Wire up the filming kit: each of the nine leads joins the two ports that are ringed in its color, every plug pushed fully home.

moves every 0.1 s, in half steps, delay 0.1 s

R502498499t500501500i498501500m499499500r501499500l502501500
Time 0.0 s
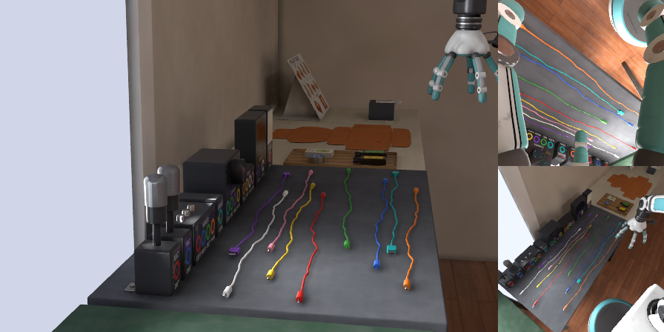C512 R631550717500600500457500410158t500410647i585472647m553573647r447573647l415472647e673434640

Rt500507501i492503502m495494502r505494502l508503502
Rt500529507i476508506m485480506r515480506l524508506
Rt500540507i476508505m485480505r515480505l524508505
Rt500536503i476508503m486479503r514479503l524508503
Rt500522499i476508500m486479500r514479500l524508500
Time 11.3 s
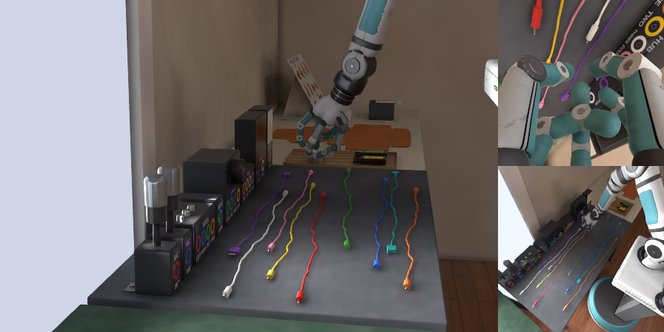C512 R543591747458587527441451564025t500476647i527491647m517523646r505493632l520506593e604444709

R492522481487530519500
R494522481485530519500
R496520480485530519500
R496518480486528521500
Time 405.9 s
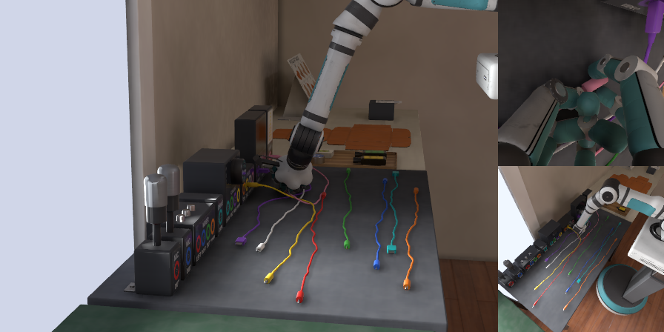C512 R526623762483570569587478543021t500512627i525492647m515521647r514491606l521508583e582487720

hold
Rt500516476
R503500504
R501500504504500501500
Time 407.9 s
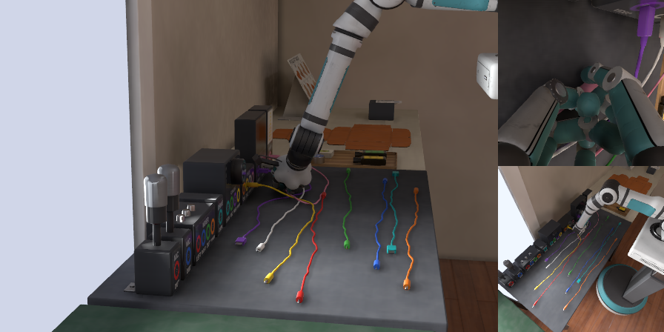C512 R526622763482567572588477542015t500513627i515493649m508515649r514490605l522508582e582488720

Ri490515491m499477488
Ri490516490m500477488
R506502499t500515476i488518490m499476488
R509486496i486519488m499475487
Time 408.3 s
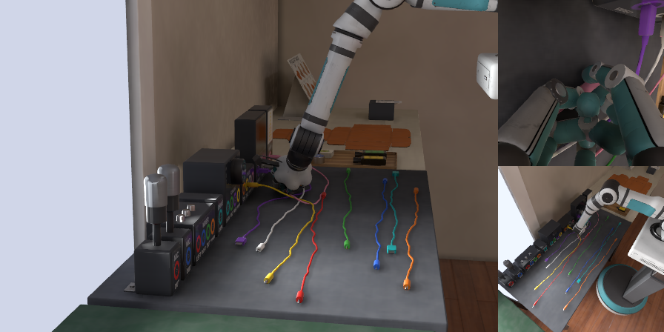C512 R526622763483567572588477542015t500513626i516493648m510514648r514490605l522508581e582488720

R513468493i484521487
R518454488500494500500
R524454485500488500500
R526464487498478498500
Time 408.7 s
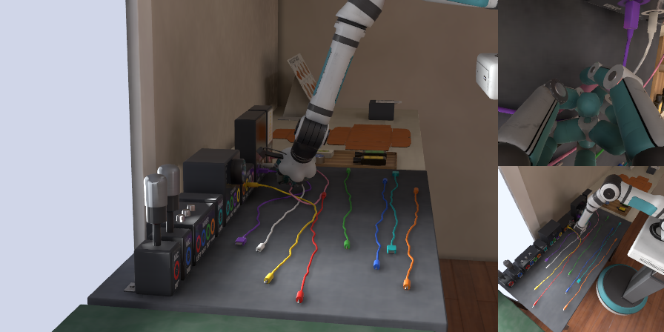C512 R529614760479568571585477547014t500513626i514493647m507514647r514490605l522508581e584479718

R524474489498468498500
R523482494498464498500
R521486494498464498500
R519490494498464498500
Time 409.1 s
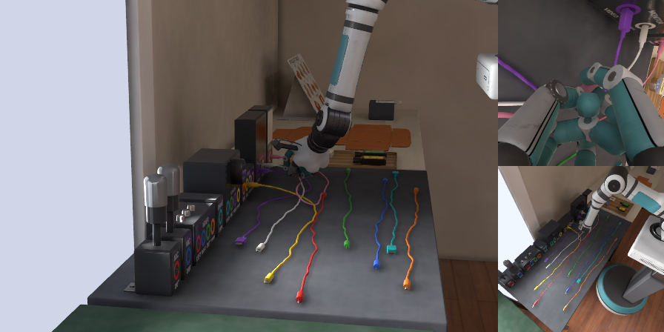C512 R533610758463569562571477567015t500513626i513493647m507514647r514490605l522508581e587469720

R515492495496464499500
R508492499496464499500
R504492499498464498500
R498494500498464498500
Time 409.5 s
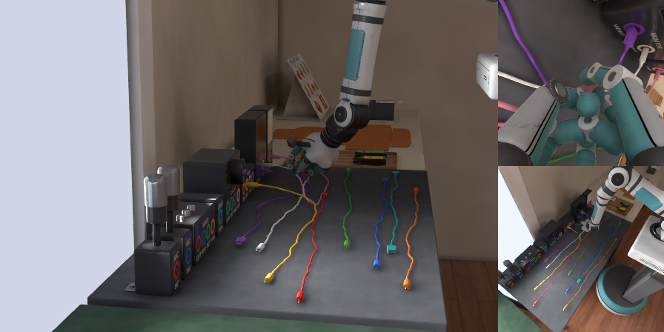C512 R535609756451571551553478582015t500513626i513493647m507514647r514490604l522508581e589465724

R494496501498464498500
R488496502498464498500
R482496503498462498500
R478498504498462498500
